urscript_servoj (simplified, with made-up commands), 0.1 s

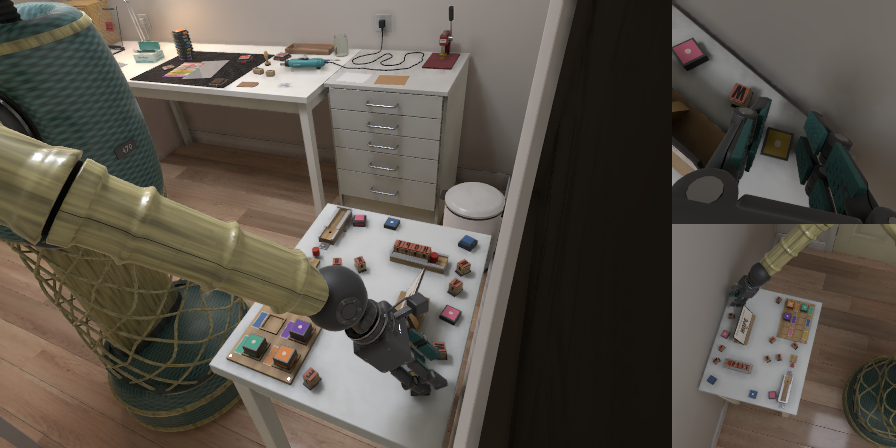R joints 118 27 27 88 102 15 34, 947 -227 818, 52 20 -83, 36 -93 0, 39. Torso joints 585. Base. Camera 991 -583 1427, -33 70 -64, 93 35 -10
servoj([2.0540, 0.4661, 0.4645, 1.5408, 1.7717, 0.2597, 0.5847])
rq_move(166)
set_torso([0.585])
set_base([0.000, 0.000, 0.0000])

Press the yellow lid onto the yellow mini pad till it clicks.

servoj([2.0540, 0.4683, 0.4662, 1.5414, 1.7731, 0.2619, 0.5811])
